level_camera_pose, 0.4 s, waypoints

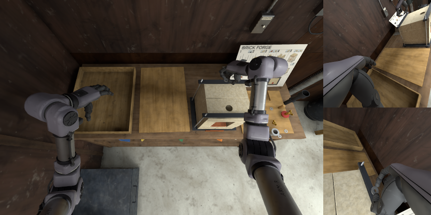R 337 628 405, 0 100 0, -61 0 79, 8, tips 15 29 108, 22 59 110, 5 45 65, -12 42 57, -28 40 52. L -271 573 234, -1 100 0, -50 0 -87, 96, tips 15 25 117, 27 -118 116, 5 -119 117, -17 -119 114, -42 -113 95. Base. Head 0 68. Camera 934, 0 93 37, 100 0 0
R584657351500600500439500579008t500500500i500500500m500500500r500500500l500500500 L432643308499600500450500413096t500500500i500500500m500500500r500500500l500500500 B500500500 E500500

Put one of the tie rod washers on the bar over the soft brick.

R562655357500600500418500557000t501504499i500497498 L432643308500600500450500413096i500499499m500499501l500498499
